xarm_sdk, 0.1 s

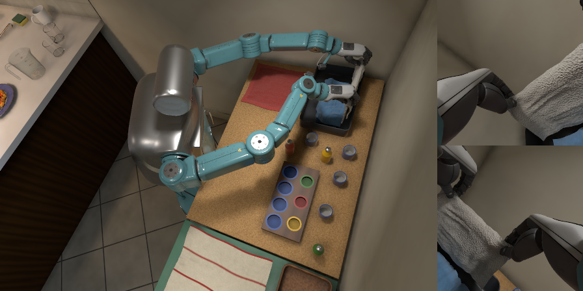R 736 64 982, 45 2 -89, 88 -17 44, 2, tips 17 35 125, 22 51 126, 3 52 124. L 809 239 982, 45 1 -89, -88 17 -44, 0, tips 13 -44 123, 17 -59 124, 4 -59 124. Base. Camera 431 -578 1984, -19 44 -88, 98 1 -21
right.set_servo_cartesian([735.9, 64.5, 981.5, 154.0, -5.3, 81.8])
right.set_gripper_position(19)
right.move_thumb(16.9, 34.6, 124.7)
right.move_index(22.1, 51.5, 126.0)
right.move_middle(3.4, 51.9, 124.5)
left.set_servo_cartesian([809.1, 238.5, 982.2, -153.9, 5.0, -98.3])
left.set_gripper_position(0)
left.move_thumb(13.1, -43.9, 122.9)
left.move_index(17.0, -59.1, 124.1)
left.move_middle(4.0, -58.5, 124.3)
base.move(0.0, 0.0, 0.0)

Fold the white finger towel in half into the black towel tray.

right.set_servo_cartesian([739.4, 63.5, 964.6, 153.9, -5.3, 81.9])
right.set_gripper_position(0)
right.move_thumb(18.4, 64.6, 111.5)
right.move_index(18.1, 28.0, 114.6)
right.move_middle(4.3, 44.9, 120.8)
left.set_servo_cartesian([812.5, 236.1, 964.2, -153.9, 5.1, -98.3])
left.set_gripper_position(1)
left.move_thumb(20.2, -74.9, 104.9)
left.move_index(20.0, -37.6, 114.6)
left.move_middle(4.2, -48.3, 119.2)
base.move(-0.3, 0.1, 0.0)
